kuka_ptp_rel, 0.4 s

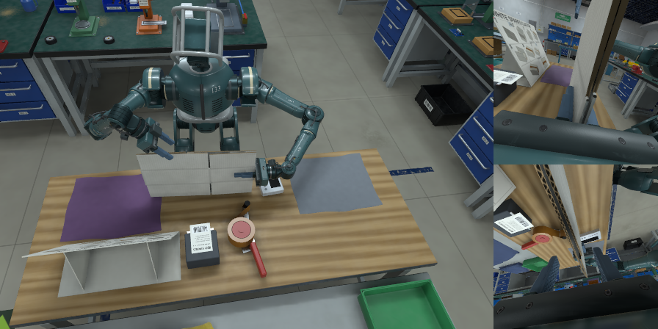R joints 92 35 -49 85 112 -101 -29, 469 -112 314, 0 62 -79, -100 1 0, 60. L joints 74 61 -86 95 -3 56 -100, 467 132 153, 0 -100 -1, -100 0 1, 9. Torso joints 276. Base. Camera 1208 51 1167, -61 10 -79, 9 99 5

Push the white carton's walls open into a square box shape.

R: PTP_REL {A1 -8.06, A2 10.12, A3 5.85, A4 0.91, A5 7.16, A6 2.82, A7 -8.28}
L: PTP_REL {A1 -0.14, A2 -0.05, A3 -0.01, A4 -0.12, A5 0.03, A6 0.08, A7 -0.17}
L: GRIP(7.6)
SET_torso({t1 1.0})
